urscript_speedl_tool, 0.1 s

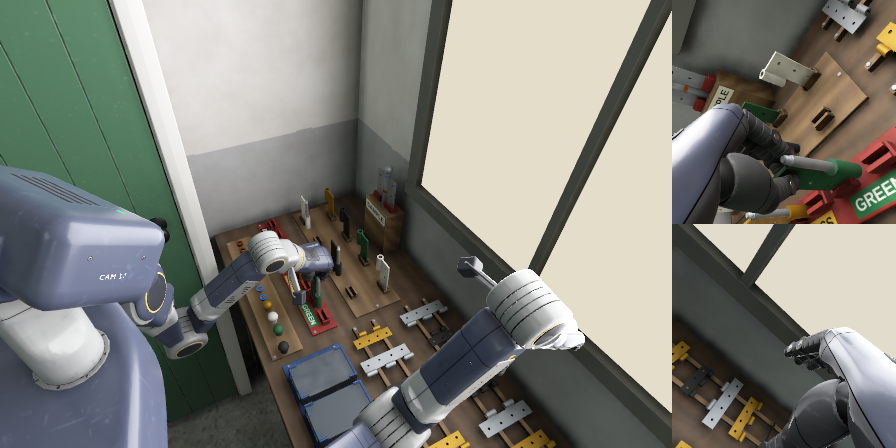R 302 579 355, 0 100 0, 83 0 55, 96, tips 15 -12 123, 21 106 124, 4 106 125, -13 107 122, -28 104 102. L -53 776 679, -12 94 32, -90 4 -44, 0, tips 15 -39 124, 24 -53 126, 5 -53 125, -10 -43 56, -22 -42 51. Base. Camera 1749, 0 66 75, 100 0 0

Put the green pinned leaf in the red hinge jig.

speedl(in_tool([0.000, 0.000, 0.000, 0.00, 0.00, 0.00]), a=5) # right
rq_move(0) # right
set_thumb([0.000, 0.000, 0.000]) # right
set_index([0.000, 0.000, 0.000]) # right
set_middle([0.000, 0.000, 0.000]) # right
set_ring([0.000, 0.000, 0.000]) # right
set_little([0.000, 0.000, 0.000]) # right
speedl(in_tool([0.008, 0.005, 0.065, 0.01, 0.09, -0.01]), a=5) # left
rq_move(255) # left
set_thumb([0.000, 0.000, 0.000]) # left
set_index([0.000, 0.000, 0.000]) # left
set_middle([0.000, 0.000, 0.000]) # left
set_ring([0.000, 0.000, 0.000]) # left
set_little([0.000, 0.000, 0.000]) # left
set_base([0.000, 0.000, 0.00])
